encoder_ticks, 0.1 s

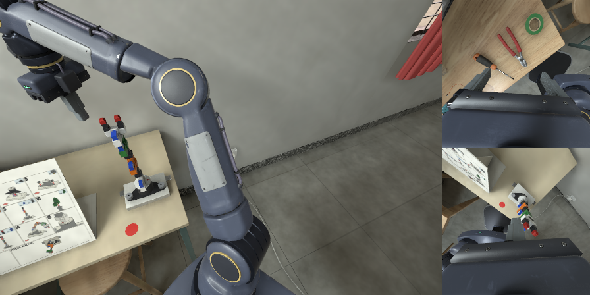R joints 0 35 34 47 -38 113 7, 520 -202 400, -4 -1 -100, 21 -98 0, 0. L joints -28 -34 -51 112 -45 85 -7, 191 471 234, 0 0 -100, 17 -99 0, 110. Torso joints 422. Base. Camera 16 -65 714, 37 -56 -74, -83 -56 0
2047,2442,2435,2577,1614,3333,2128,0,1725,1656,1473,3327,1537,3018,1969,110,422,0,0,2048

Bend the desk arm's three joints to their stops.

2077,2435,2468,2620,1606,3297,1924,0,1725,1656,1474,3326,1537,3019,1969,110,422,0,0,2048
